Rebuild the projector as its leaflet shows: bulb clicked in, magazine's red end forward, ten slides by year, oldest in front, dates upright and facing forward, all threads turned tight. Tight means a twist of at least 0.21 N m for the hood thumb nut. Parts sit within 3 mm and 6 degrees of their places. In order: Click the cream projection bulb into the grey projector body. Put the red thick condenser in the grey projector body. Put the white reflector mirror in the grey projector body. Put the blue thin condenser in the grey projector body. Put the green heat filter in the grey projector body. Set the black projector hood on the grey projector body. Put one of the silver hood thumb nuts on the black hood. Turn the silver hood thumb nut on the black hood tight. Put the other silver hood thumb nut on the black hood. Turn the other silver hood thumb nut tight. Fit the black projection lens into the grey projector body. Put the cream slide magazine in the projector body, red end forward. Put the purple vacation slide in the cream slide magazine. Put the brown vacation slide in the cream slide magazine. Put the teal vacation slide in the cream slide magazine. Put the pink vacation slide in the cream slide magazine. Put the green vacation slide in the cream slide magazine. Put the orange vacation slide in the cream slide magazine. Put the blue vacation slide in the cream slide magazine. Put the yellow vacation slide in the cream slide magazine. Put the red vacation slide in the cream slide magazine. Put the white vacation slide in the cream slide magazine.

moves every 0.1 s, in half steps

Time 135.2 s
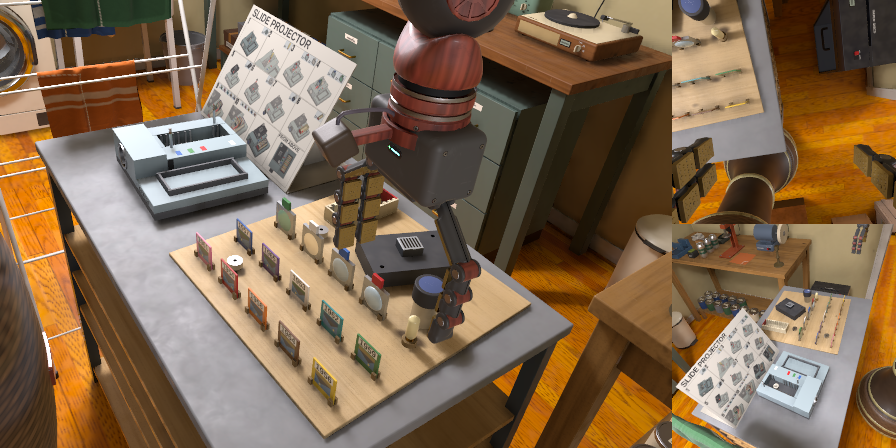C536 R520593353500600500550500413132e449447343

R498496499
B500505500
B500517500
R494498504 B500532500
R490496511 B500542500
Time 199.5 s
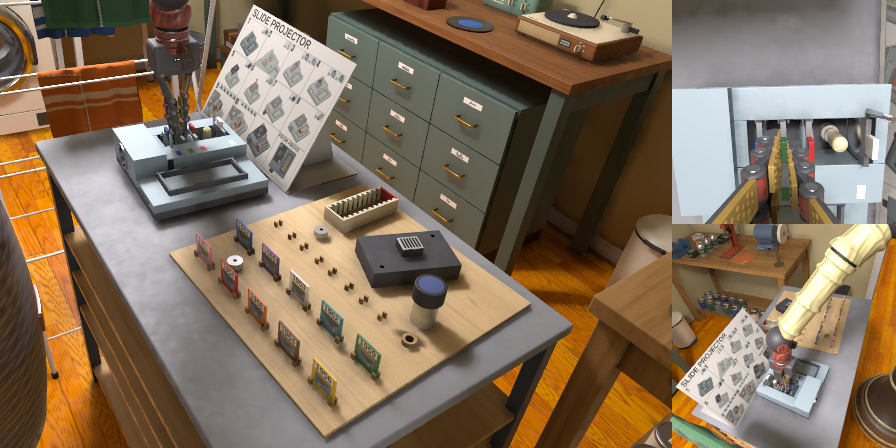C536 R426645528500600501582499557005e408504451

hold
R499496497500500500500
R499496497500500500500
hold
hold
R498496495502500501510
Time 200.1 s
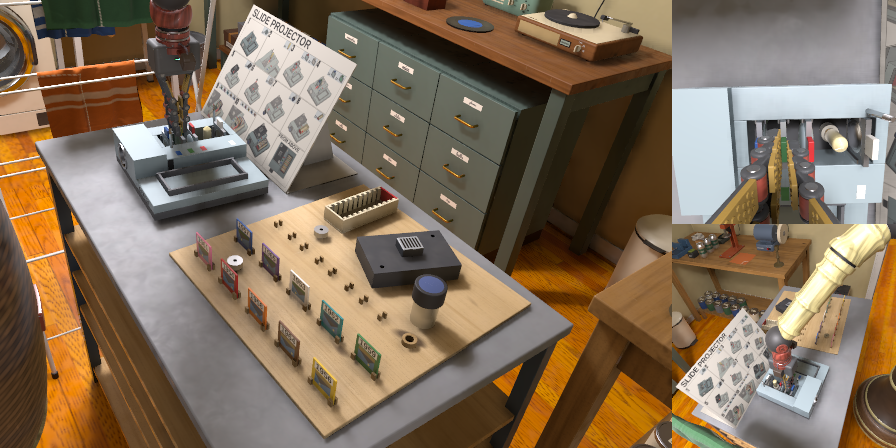C536 R426645528500600501582500557005e408504451

hold
hold
hold
hold
hold
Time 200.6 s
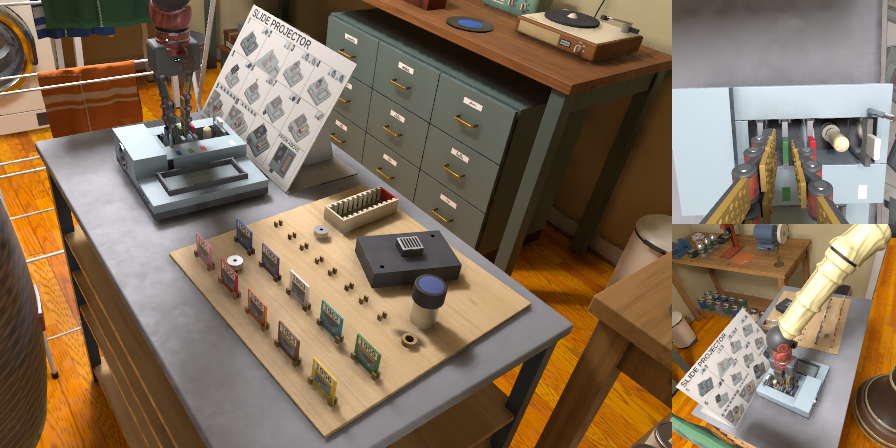C536 R426645528499600501582500557016e408503451

R502482496
R504458495
R527446482
R563458457500504500500
R597482434498508499500
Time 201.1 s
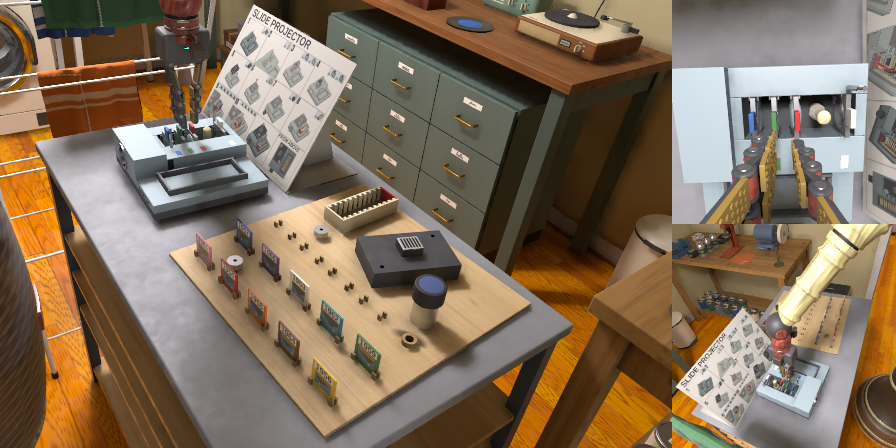C536 R435637522500600502583499555016e411497447

R610496429498510499500
R610500429500508500538
R608502430500508500500
R606502429498510499500
R606500429498510499500
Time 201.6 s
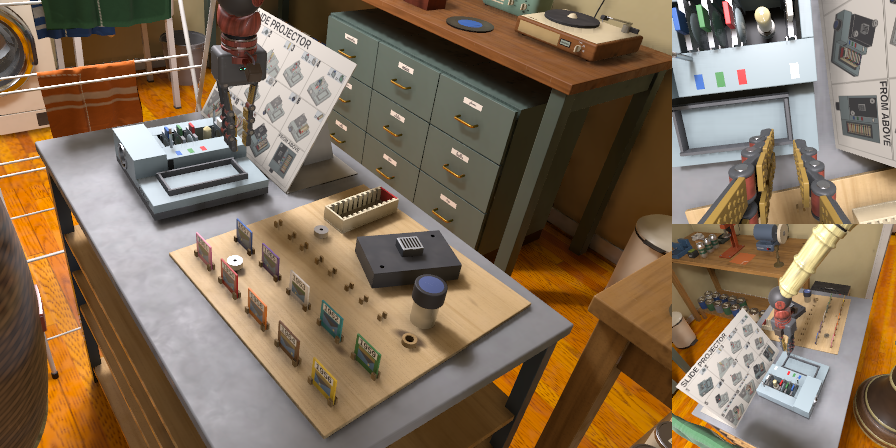C536 R464638505499600501588500548023e428494439

R608502428498508499500
R610500429499508497500
R609500426499510497500
R608500428501510498500
R608500428500508500500
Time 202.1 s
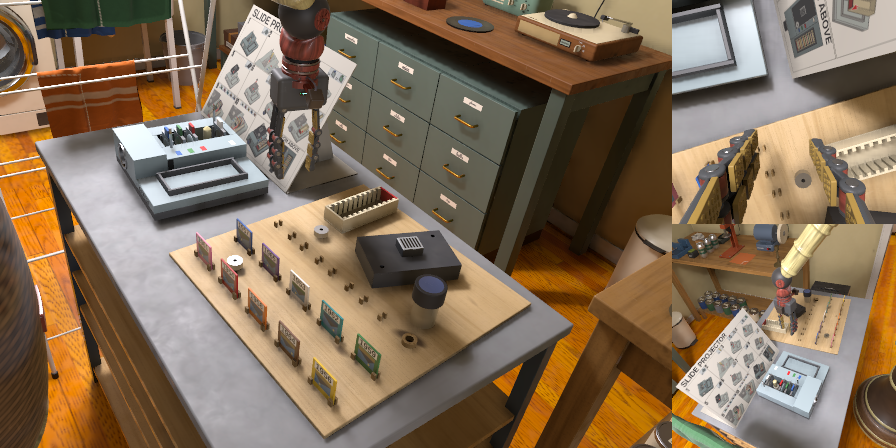C536 R492640487499600501591500541054e444495429

R609500431498508499500
R609502431498510499500
R608502430499510497500
R608500428501508498500
R608500428501508498500
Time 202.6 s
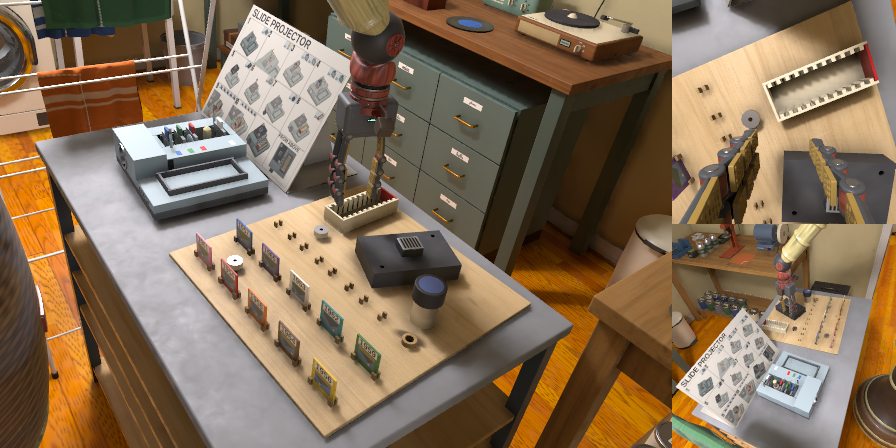C536 R518641472499600501594501535054e459501419

R605502431501508498500
R595500437499508497500
R582502446498508499500
R566504456
R544512470501504498500
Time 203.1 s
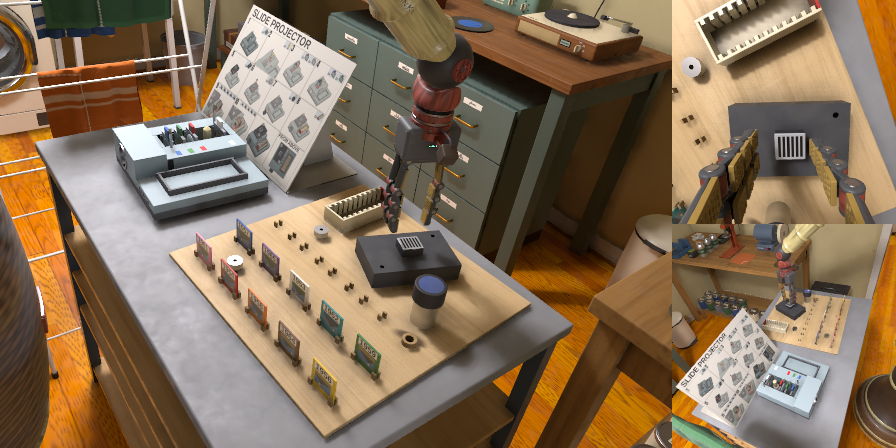C536 R544643457499600501596501528054e471510410

R521516484
R504516493
hold
R499498497
hold
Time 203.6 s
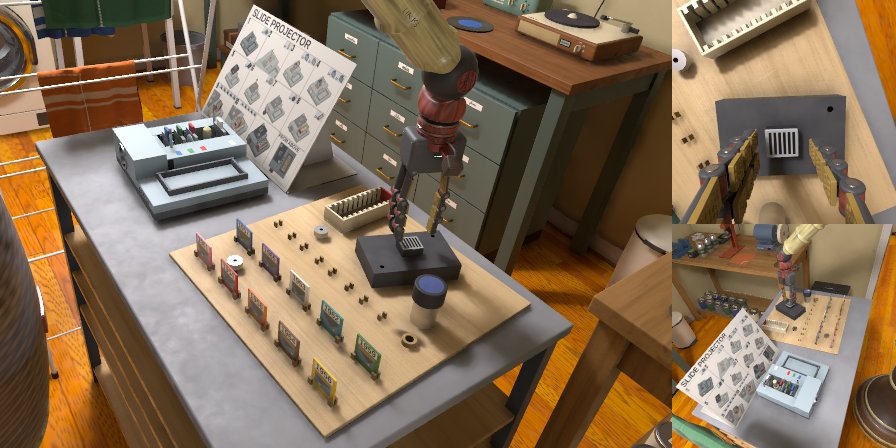C536 R545646456500600501596500527054e473513409

hold
R498508495498500499500
R496520494
R495528496
R497526496
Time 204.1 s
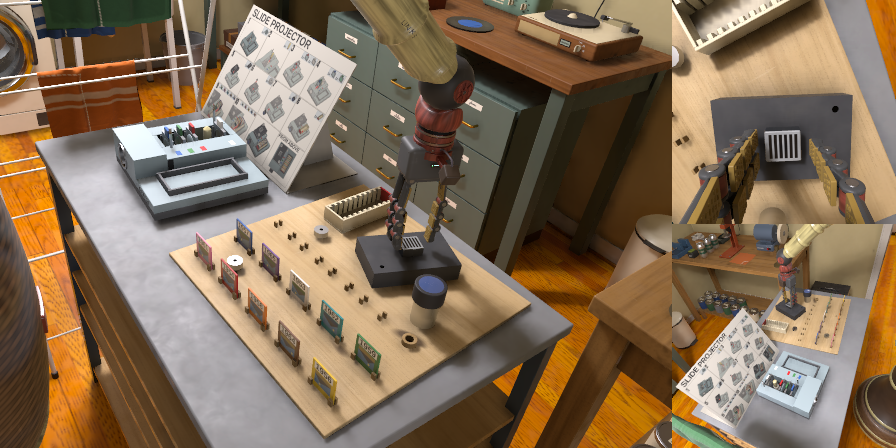C536 R545650455500600500596500527054e474516409

R497522496
R498516495
R499506497
R499498497
hold
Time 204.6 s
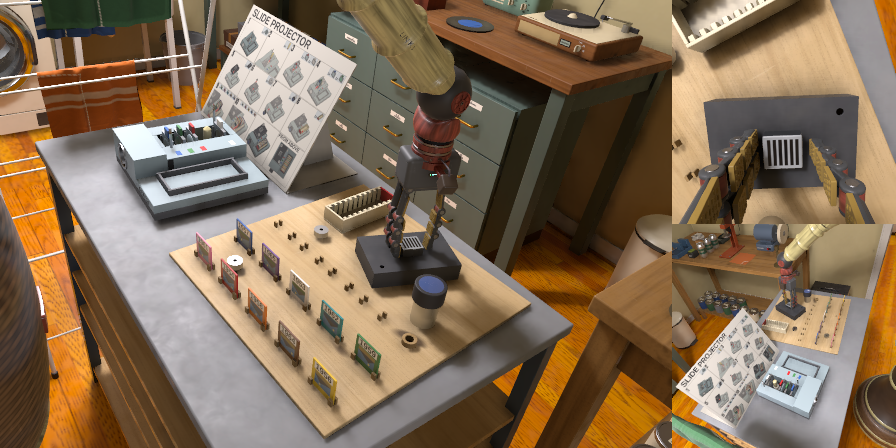C536 R545654455500600500596500527054e474519410

R497496496500500500476
hold
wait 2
R499496497
hold
hold
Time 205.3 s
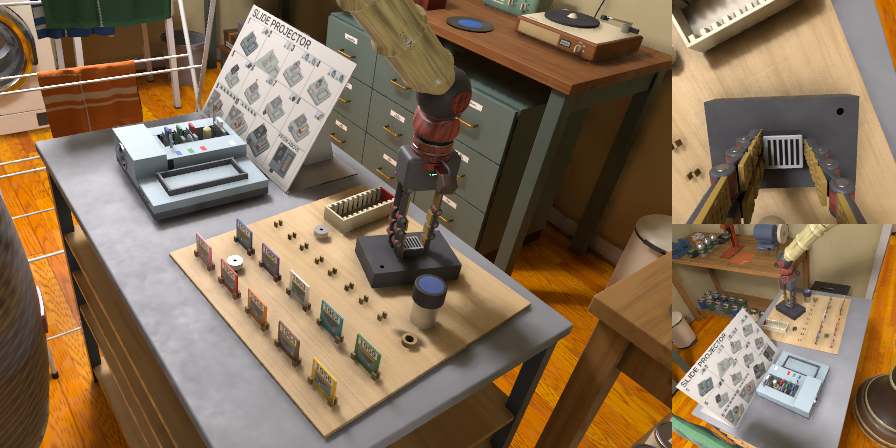C536 R545654455500600500596500527042e474519410

hold
hold
hold
hold
hold
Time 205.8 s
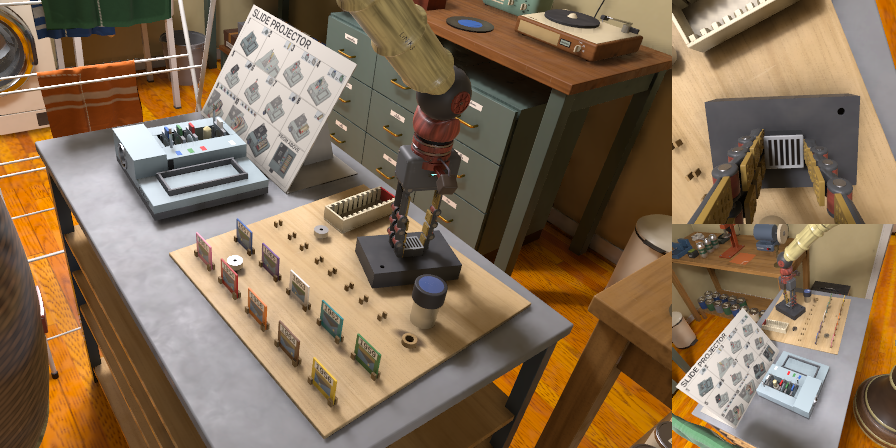C536 R545654455500600500596500527039e474520410

hold
hold
R491472500
R478450505
R439442519500496500500
R398452531500492500500
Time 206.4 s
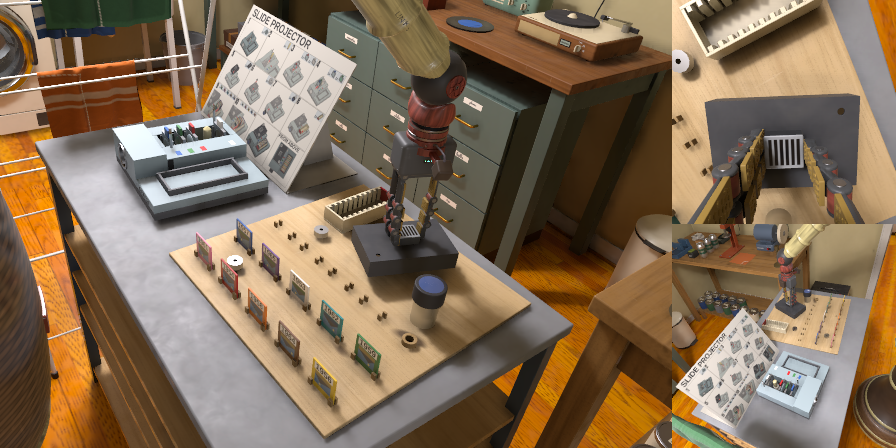C536 R540647457500600500596500528039e471511410

R373464541498492499500
R373466542499492502500
R373470542498492504500
R377470542501490503500
R377470547501490503500
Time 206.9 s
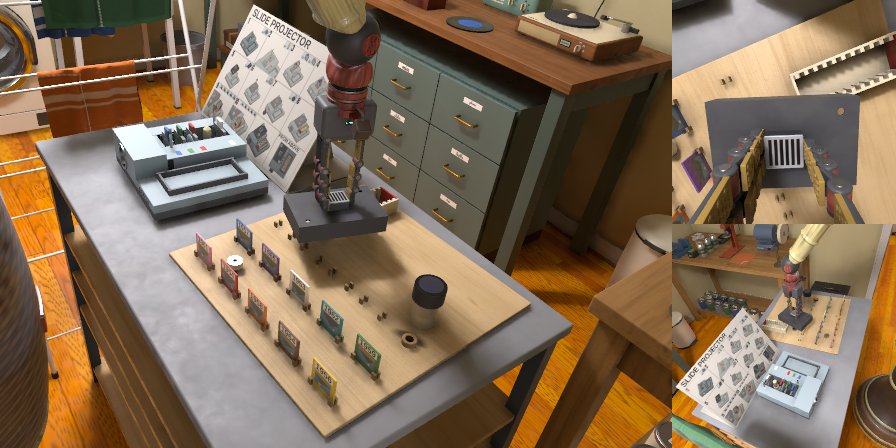C536 R507640468501600500593499536039e454493418

R379468552499492502500
R382468560499492502500
R387468567499492502500
R393470574501490503500
R396468581501490503500
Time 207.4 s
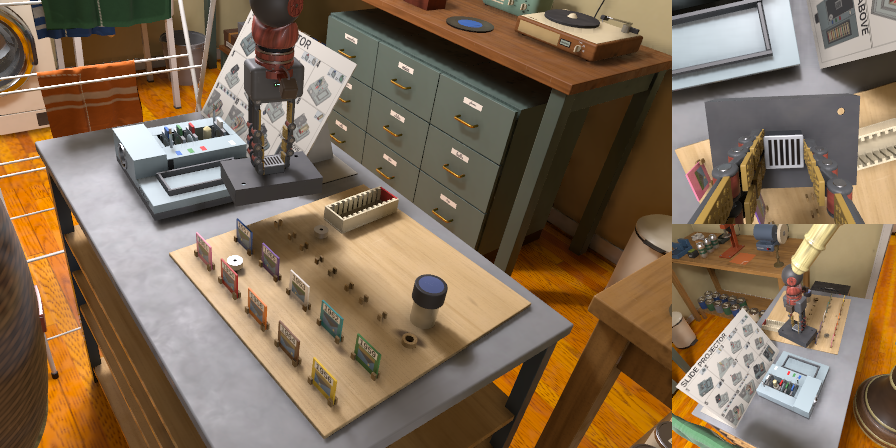C536 R477633484501600499590500543039e436485426

R401468585501492503500
R404468591502492501500
R410468598502492501500
R415468601500490500500
R419470603500490500500
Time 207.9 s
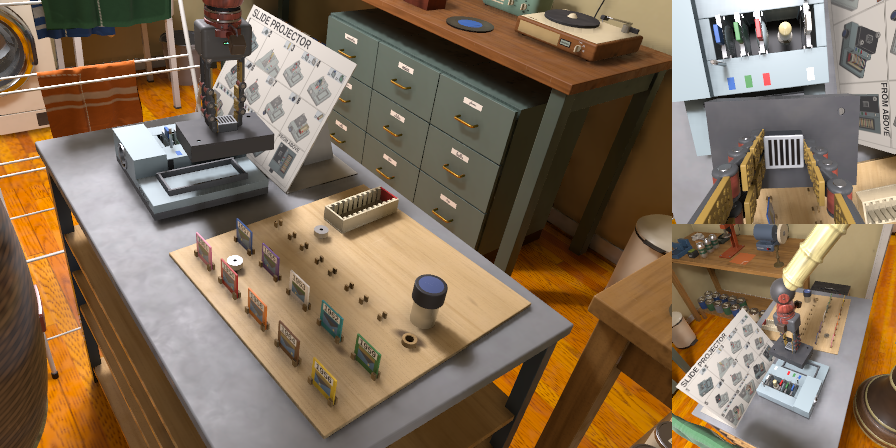C536 R452626508501600499587500550039e421485437

R421470599502492501500
R428472589502494501500
R436476576502494501500
R453490555502494501500
R469502536
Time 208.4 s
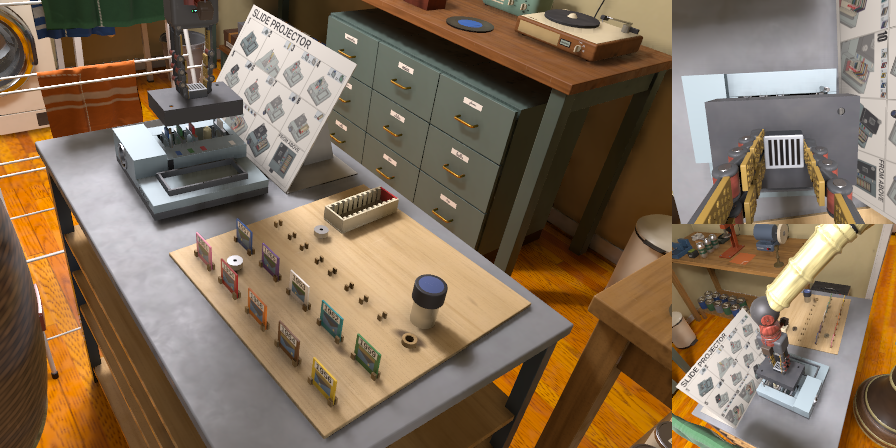C536 R435622530501600498584501555039e411492447

R485512517
R494512504
R499506497
hold
hold
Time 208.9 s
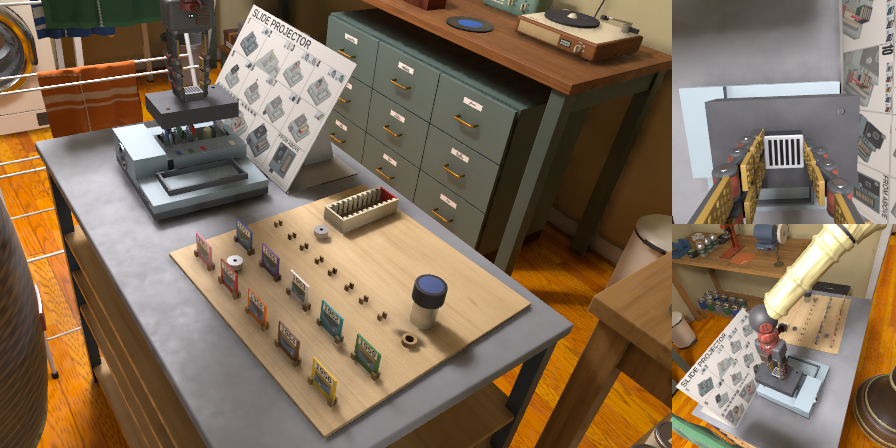C536 R433625532500600499583500555039e410495448

hold
R499496497
R500498496502500501500
R500502496
R500504496
R499504497
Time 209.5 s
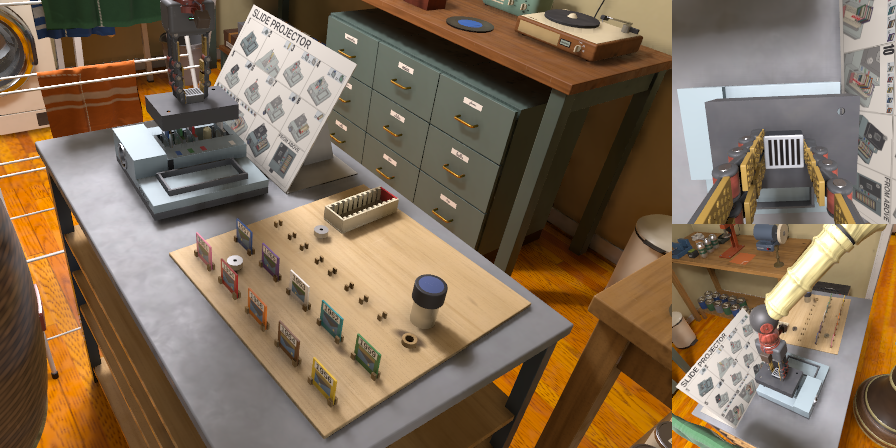C536 R433627532500600500583500555039e410496449

R499504497
R497504496
R498506495
R498506495
R500506496
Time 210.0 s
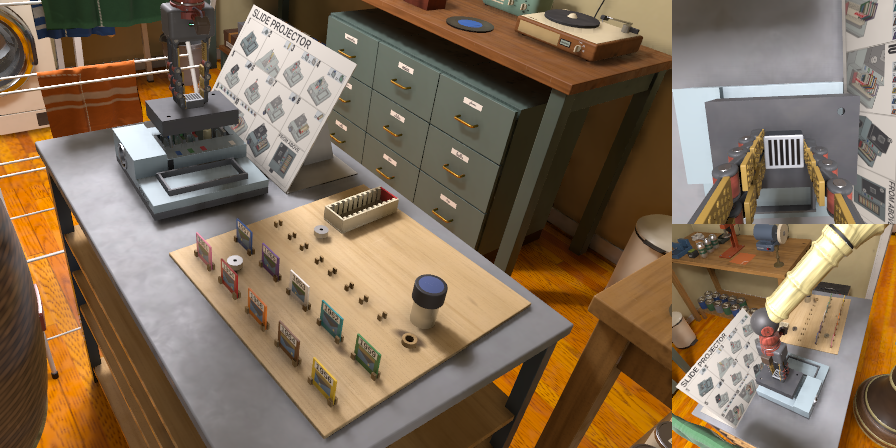C536 R433630532500600500583500555039e411498449

R499506497
R499504497
R499504497
R499504497
R499504497
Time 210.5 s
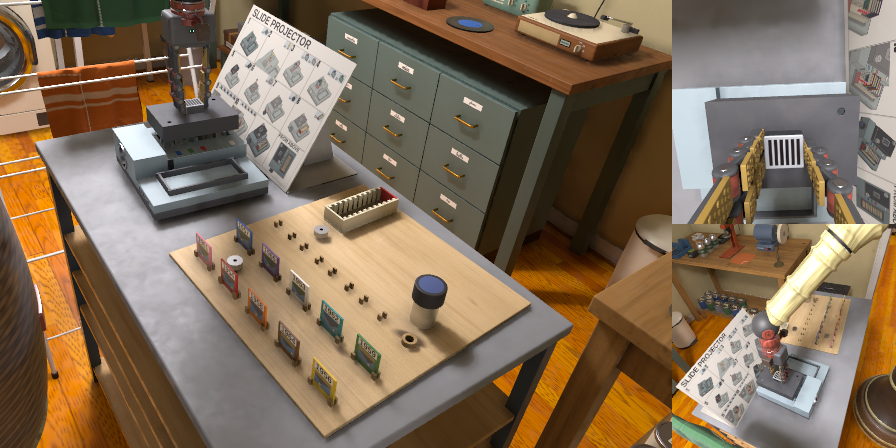C536 R433633532500600500583500555039e411500450

R499504497
R499504497
R498506495
R499504497
R499504497
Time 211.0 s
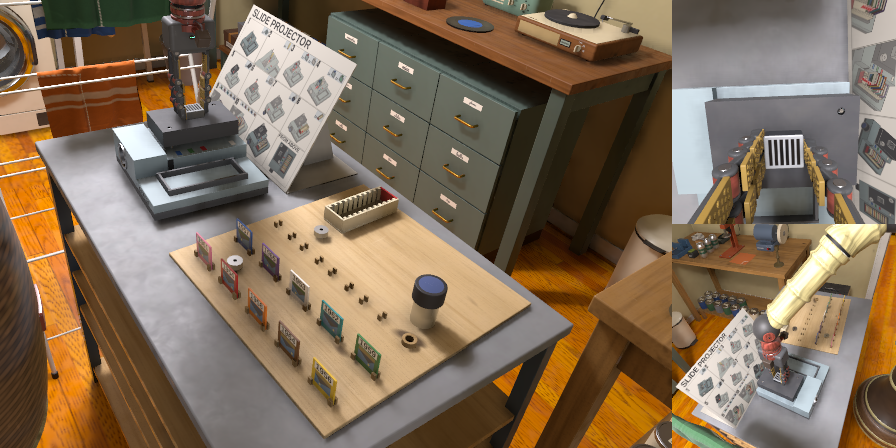C536 R433636532500600499583501555039e411502451

R499504497
R500506496
R499504497
R499504497
R497504496
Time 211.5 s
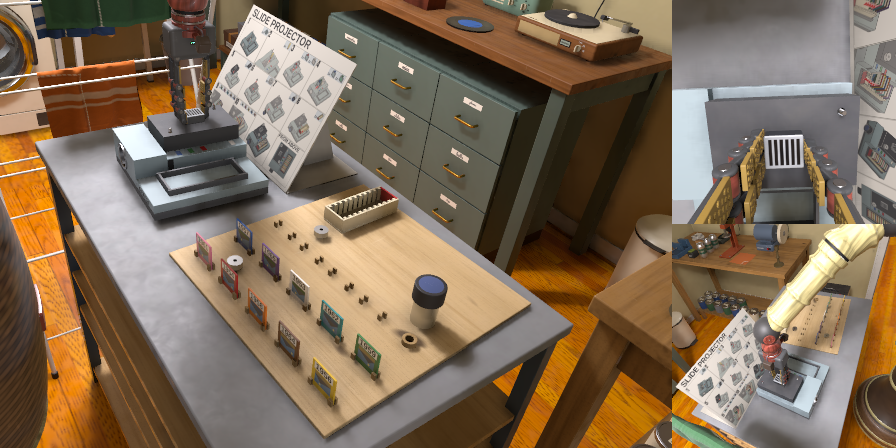C536 R433638532500600500583500555039e411504451

R499494497
R500494496
hold
hold
R497494496
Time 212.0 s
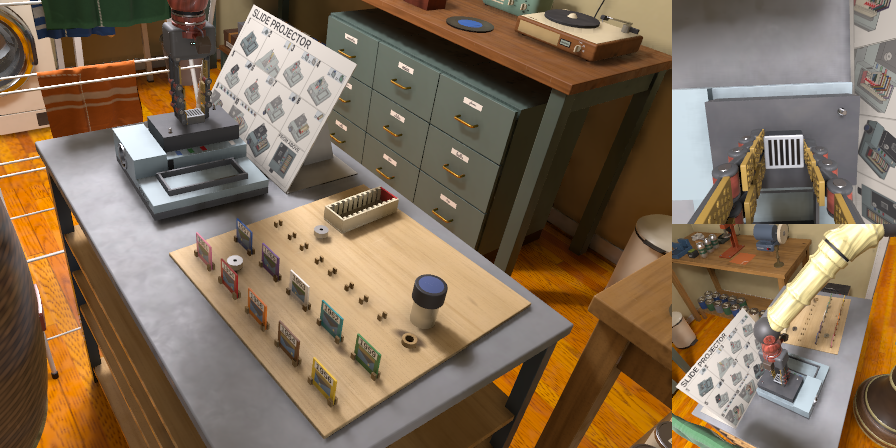C536 R433638532500600500583500555039e411503451

hold
R499494497500500500513
R499496497
hold
hold
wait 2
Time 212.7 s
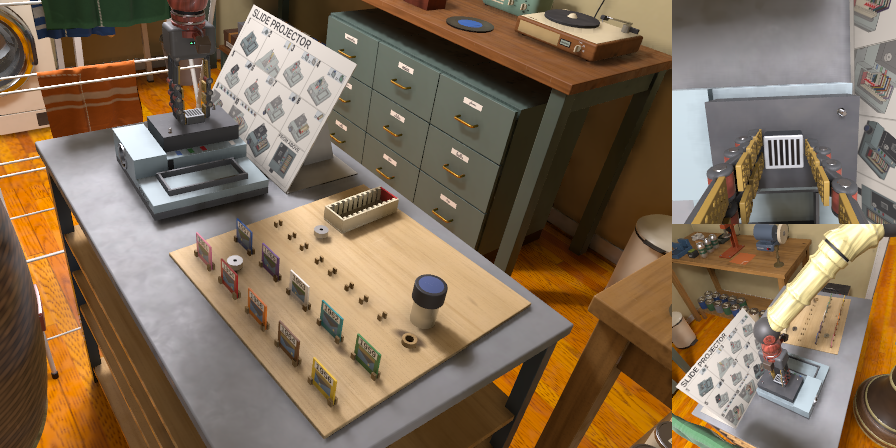C536 R433638532500600500583500555049e411504451

hold
R501480494
R500456491
R512452466503514499500
R528476425502536501500
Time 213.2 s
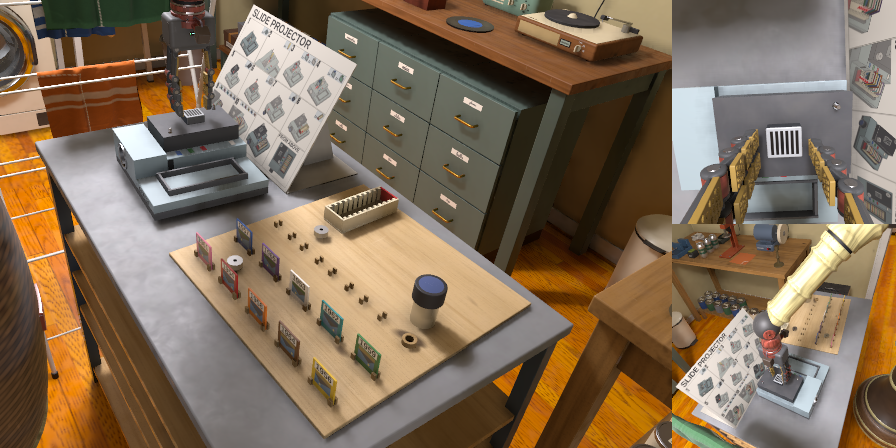C536 R433633532500600500584500555052e411498449

R541504389499552502500
R548516379499558502488
R547520381500558500500
R544524381498558499500
R543522381498558499500
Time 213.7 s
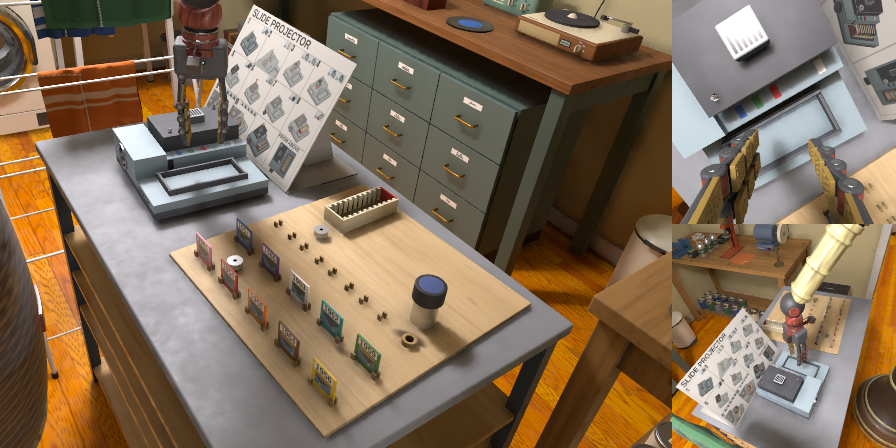C536 R446637501500600501600500505051e420487437

R543522379497558501500
R545520380499558502500
R545522380500558500500
R544522381498556499500
R543522381498556499500
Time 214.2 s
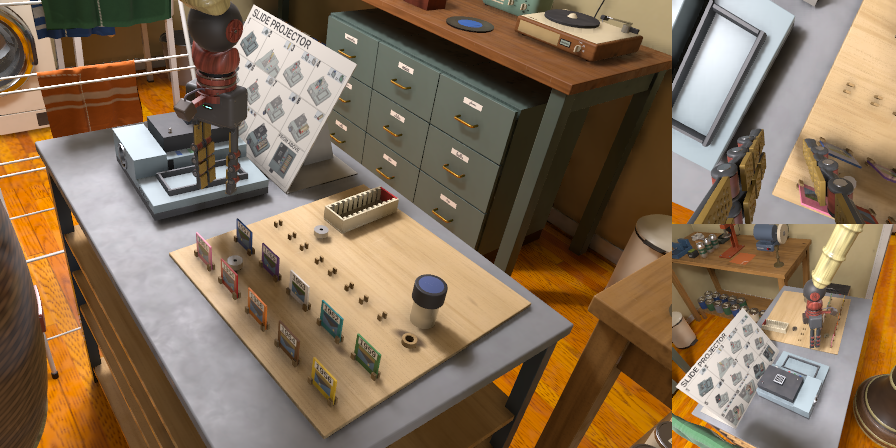C536 R457643474499600502591501459040e430483425

R542520387498554499500
R539518397498550499500
R532518411498544499500
R528518429498536499500
R517520452498522499500
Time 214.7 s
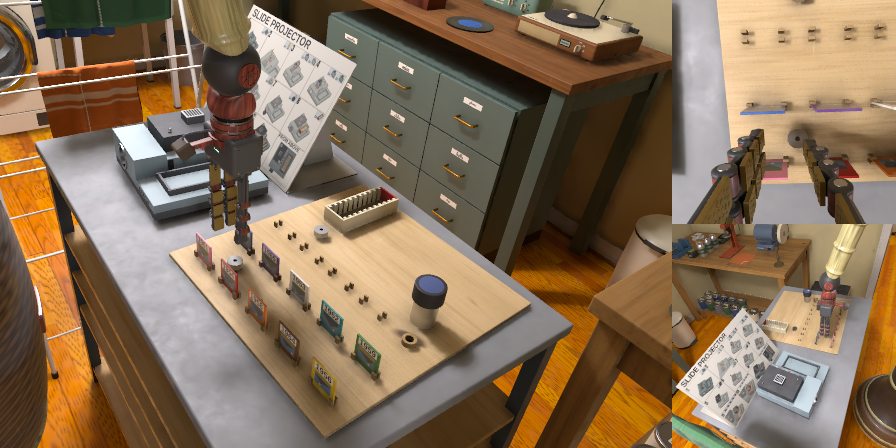C536 R468649446500600501562501422040e440484415

R507520477498510499500
R502516492
hold
hold
hold
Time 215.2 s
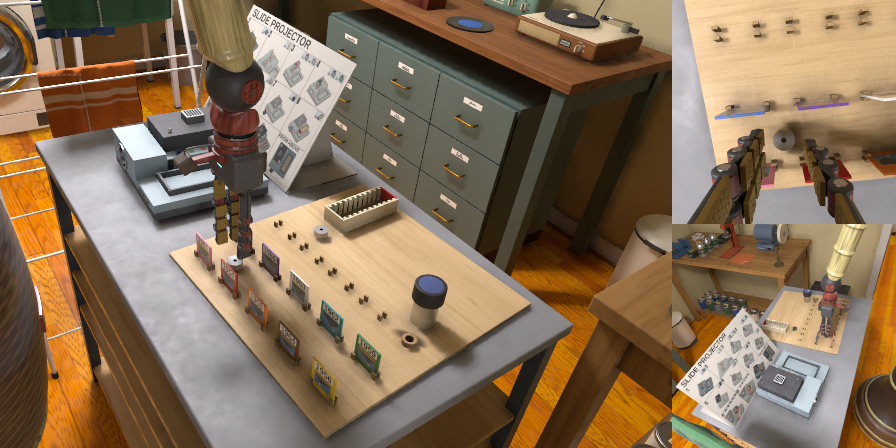C536 R469653444500600500559500419040e442486414

R497498496
R497510496
R498522499
R499530497
R499530497
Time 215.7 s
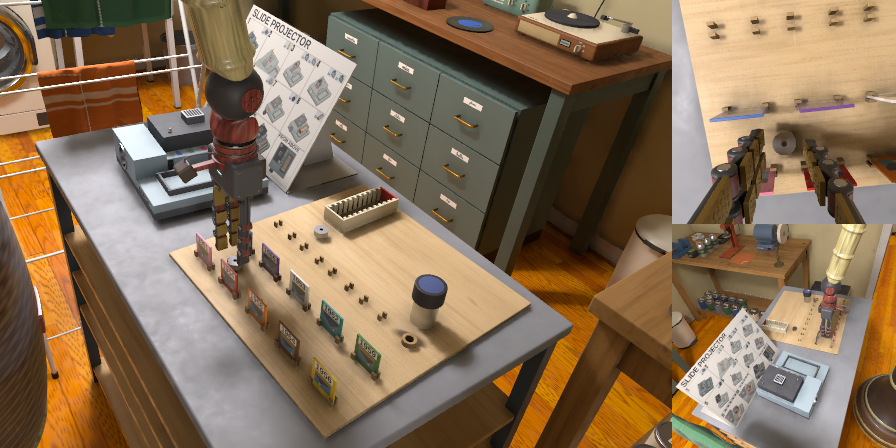C536 R469657444500600500559500419040e444490416

R497526496
R499518497
R497508496
hold
hold
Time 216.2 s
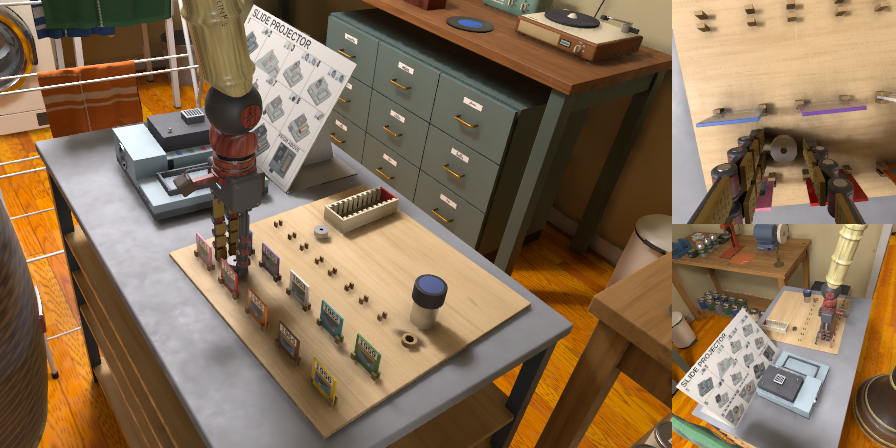C536 R469662444500600500559500419040e445494417

R499496497500500500474
R501498498
hold
hold
R499496497
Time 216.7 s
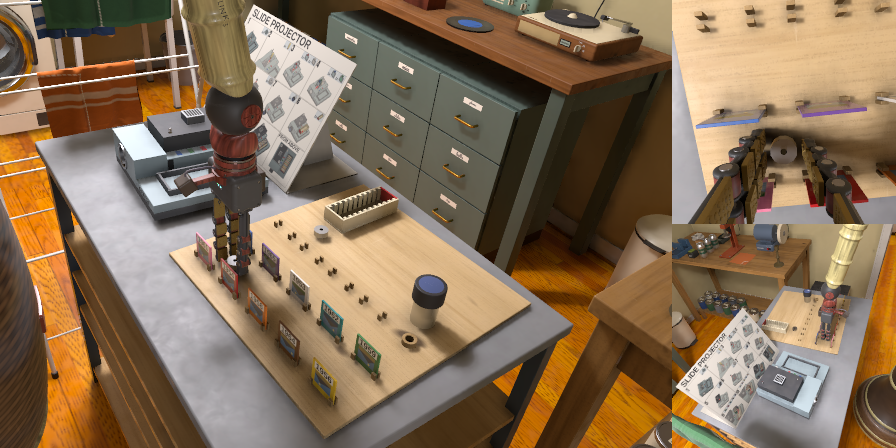C536 R469662444500600500559500419035e445494417

hold
hold
hold
hold
hold
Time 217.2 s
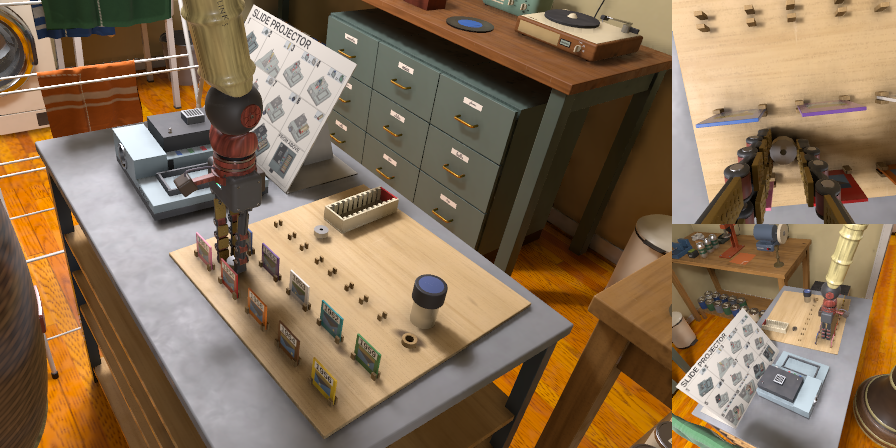C536 R469662444500600500559500419025e445494417

hold
hold
R497468501
R495444506500496500500
R489442519500474500500
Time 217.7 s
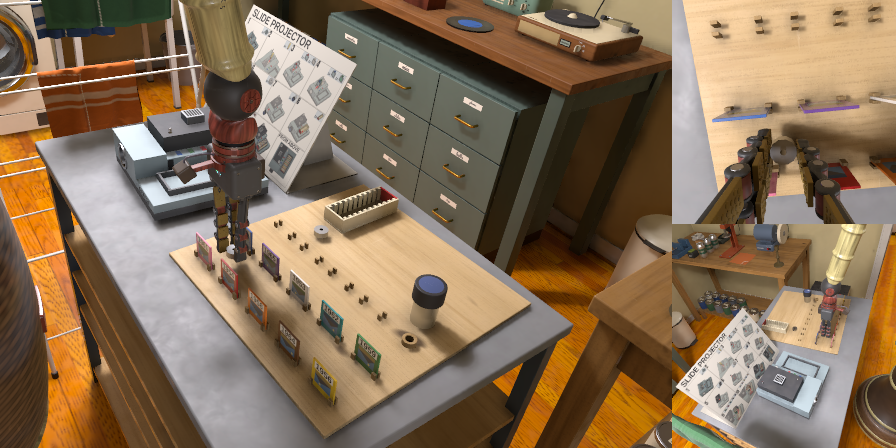C536 R468655445500600500561500421025e443489416

R477460529500448500500
R471474541500434500500
R472478549500430500500
R470480548500430500500
R470478548502430501500
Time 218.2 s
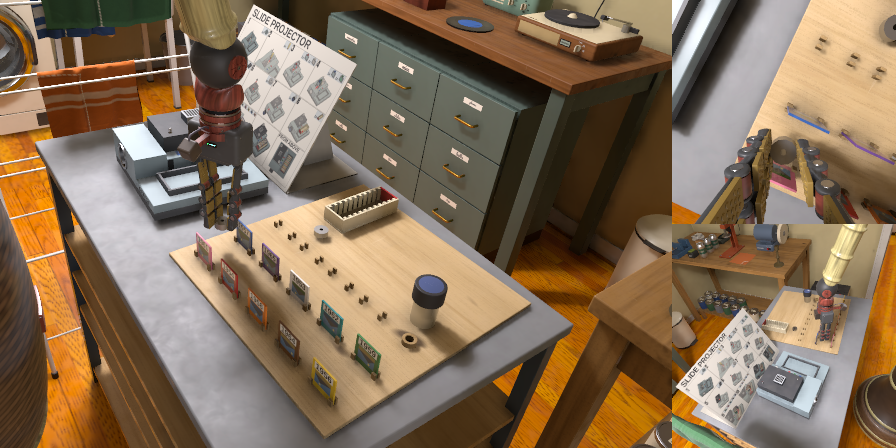C536 R461649456500600500595500468025e435485420

R468478547502430501500
R468478547502430501500
R470478548500430500500
R470478548500430500500
R470480548500430500500
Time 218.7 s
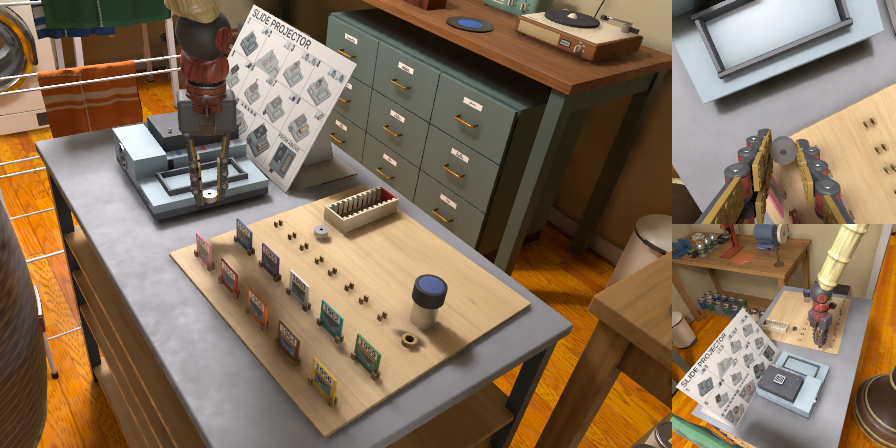C536 R453645469500600500595500531025e428483425

R468480547502430501500
R470478548502430501500
R470476548502430501500
R470478548500430500500
R470478548500430500500
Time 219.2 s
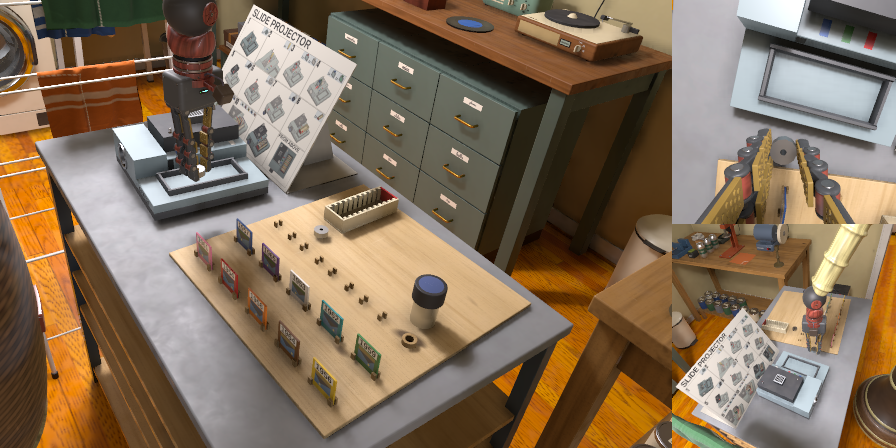C536 R445640482500600500558500581025e421482430

R468480547502430501500
R468478547502430501500
R468478547503430499500
R470478548501428498500
R470478548500430500500
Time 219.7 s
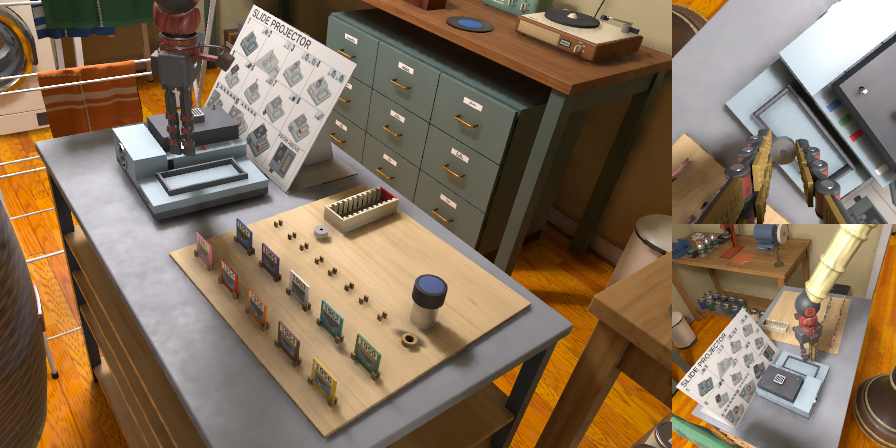C536 R437635495500600500498500600025e415482434

R470478548500430500500
R468480547502430501500
R468478547502430501500
R470476548502430501500
R471480546500432500500
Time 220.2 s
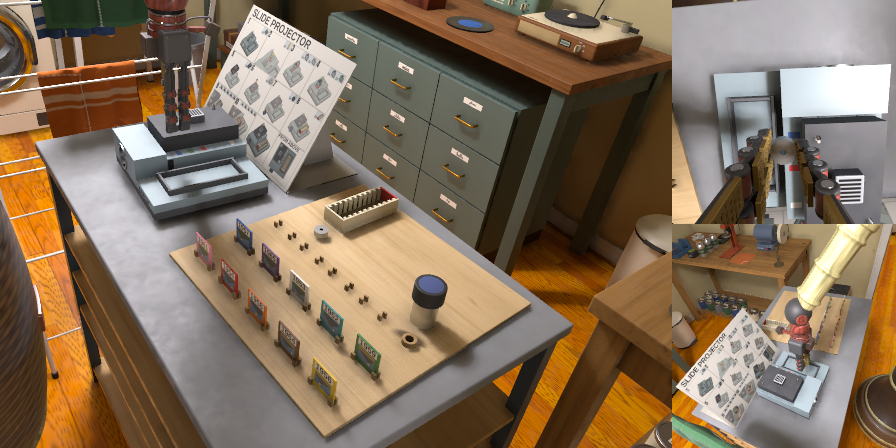C536 R429631508500600500440500580025e410484438

R473482542502438501500
R476484535503446499500
R482496523502460501500
R489506514500474500500
R495514506500488500500
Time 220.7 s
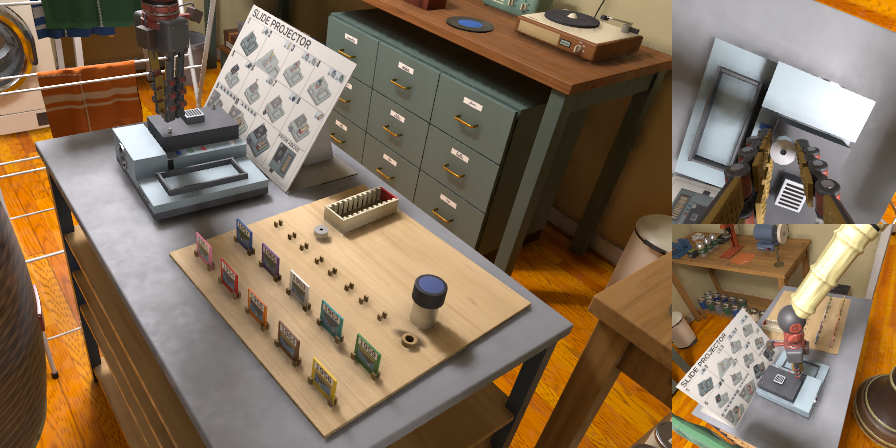C536 R424630516500600500415500552025e407486442

R497516501
R499510497
hold
hold
hold
R501498498
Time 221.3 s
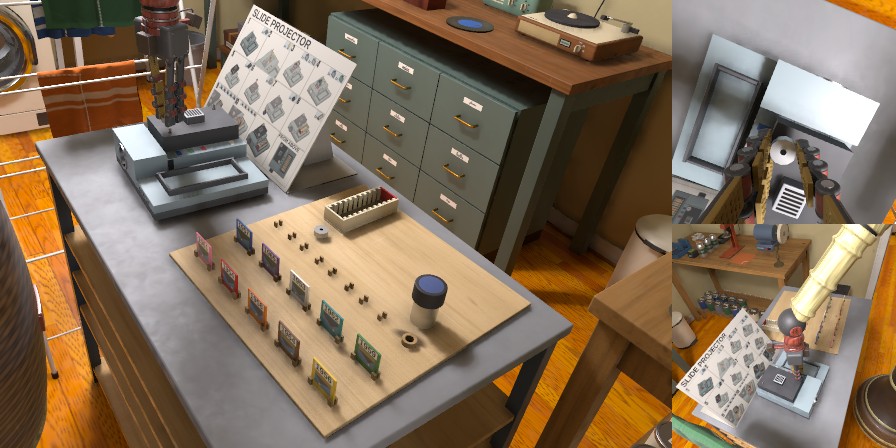C536 R424633516500600500414500552025e407488443

R500502500498500499500
R500506500
R499506497
R498506495
R500506496501500498500
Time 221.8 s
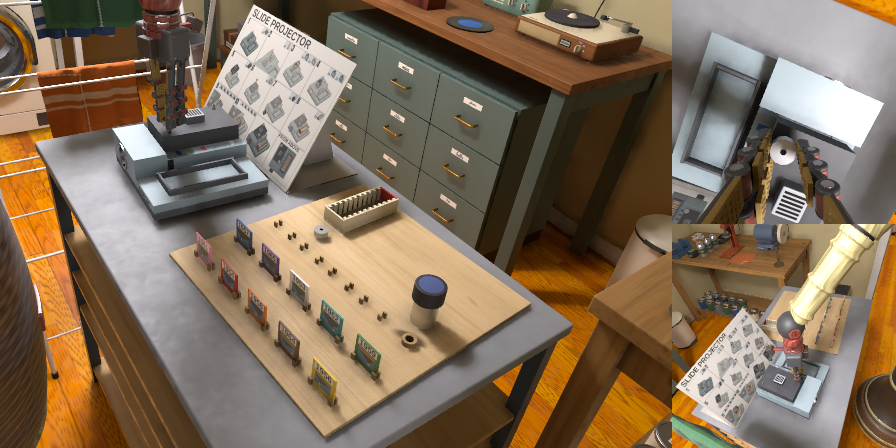C536 R424635516500600499414501552025e407490444

R499506497
R499506497
R499506497
R499506497
R499502497
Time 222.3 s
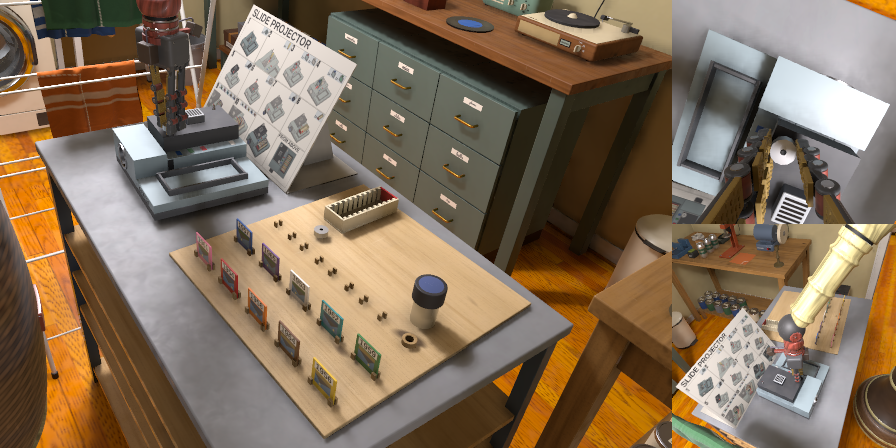C536 R425637516501600499414501552025e407492445

hold
hold
R499500497500550500500
R499500497500598500500
R499500497503624499500
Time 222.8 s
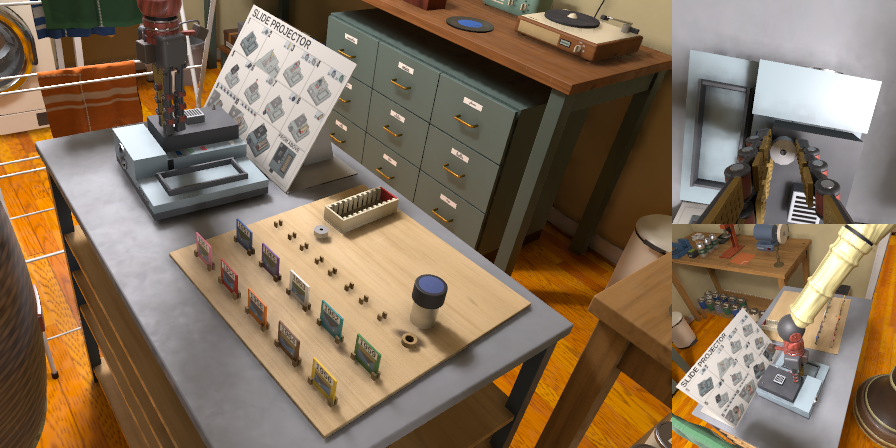C536 R425637516501600499436501577025e407492445

R499500497503626499500
R499500497501626498500
R498500495500626500500
R498500495502626501500
R498500495503626499500
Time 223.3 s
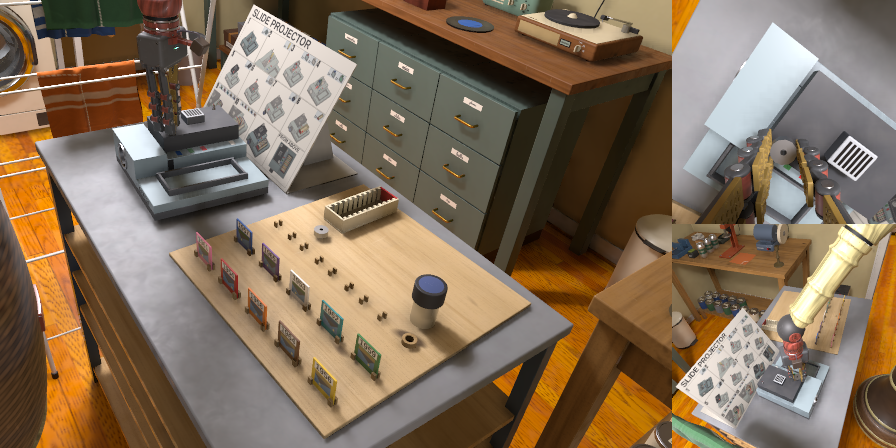C536 R425637516500600499540501591025e407492445

R498500495501628498500
R498500495501628498500
R496498494501626498500
R496498494503626499500
R496498494503626499500
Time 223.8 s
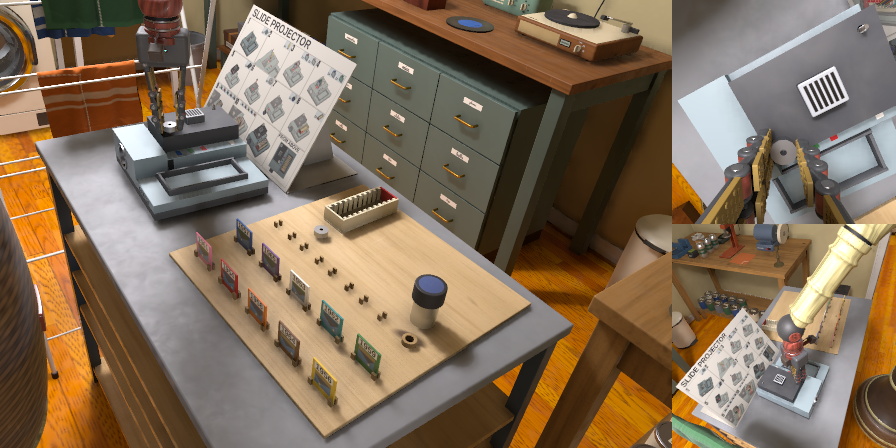C536 R425637516501600499600499503025e407492445

R496498494501626498500
R495498496500626500500
R495498496500626500500
R495498496500626500500
R495498496500628500500
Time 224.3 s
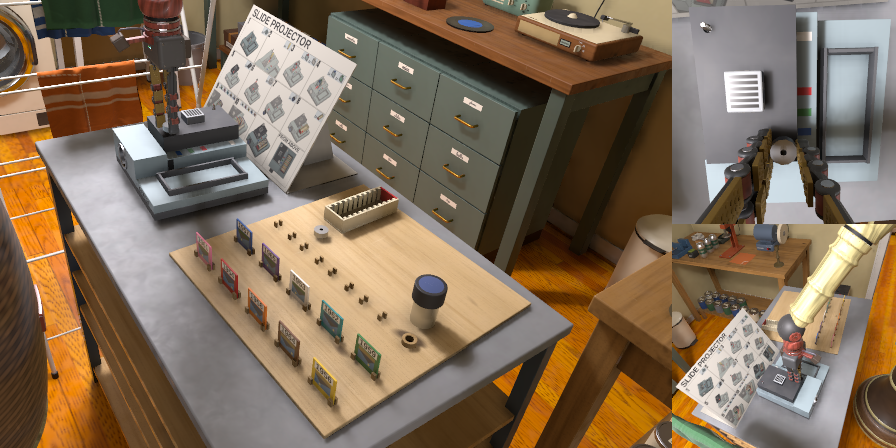C536 R425638516501600499547499412025e407492445

R495498497501628498500
R495498497501626498500
R495498497503626499500
R495500497502618501511
R496498498502578501500
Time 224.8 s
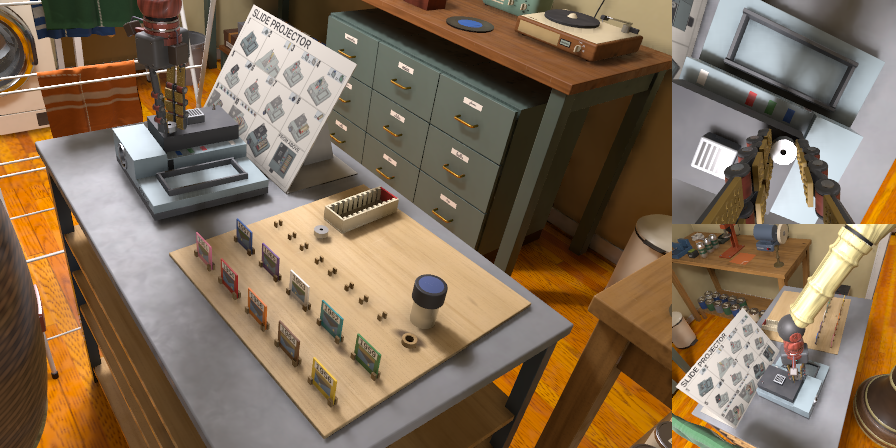C536 R425638516501600499442499418025e407493445

hold
hold
hold
hold
hold
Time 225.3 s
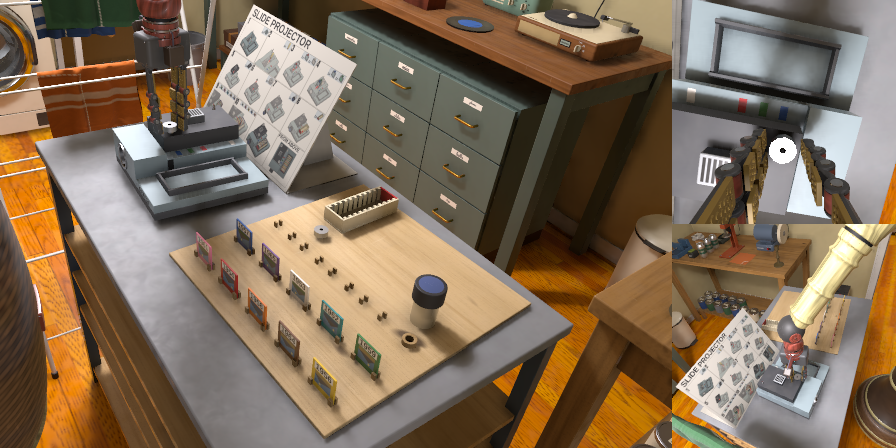C536 R424638516501600499432499427036e407493445

R500496496
R500496496500492500500
R499496497500452500500
R499496497500406500500
R499496497500380500500
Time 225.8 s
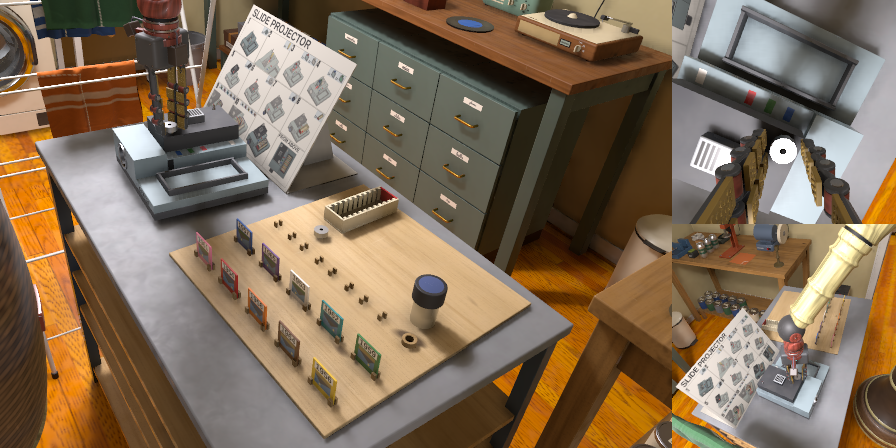C536 R425638516501600499459499409036e407493445

R499496497500374500500
R499496497499374502500
R499496497499376502500
R499496497500376500500
R499496497500376500500
